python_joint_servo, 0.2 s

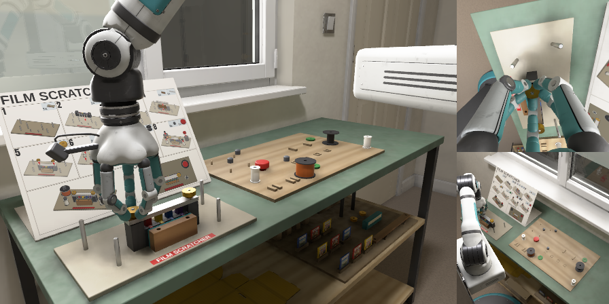R joints -70 55 83 0 42 114, 272 575 844, 0 0 -100, 72 -69 0, 20, tips 0 -18 146, 16 -7 146, 12 13 146, -11 15 146, -19 -5 146. Torso joints 734. Base. Camera -280 626 1103, 88 -37 -29, -39 -92 -2
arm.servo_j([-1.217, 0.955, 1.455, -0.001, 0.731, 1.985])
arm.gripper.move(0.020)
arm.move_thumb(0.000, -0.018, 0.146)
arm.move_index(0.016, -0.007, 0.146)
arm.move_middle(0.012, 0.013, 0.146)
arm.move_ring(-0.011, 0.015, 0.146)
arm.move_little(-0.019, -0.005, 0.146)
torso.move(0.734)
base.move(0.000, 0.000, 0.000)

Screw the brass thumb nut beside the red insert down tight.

arm.servo_j([-1.216, 0.954, 1.455, 0.001, 0.733, 2.093])
arm.gripper.move(0.006)
arm.move_thumb(0.001, -0.004, 0.138)
arm.move_index(0.000, 0.006, 0.135)
arm.move_middle(-0.008, 0.005, 0.135)
arm.move_ring(-0.005, -0.003, 0.135)
arm.move_little(0.003, -0.010, 0.135)
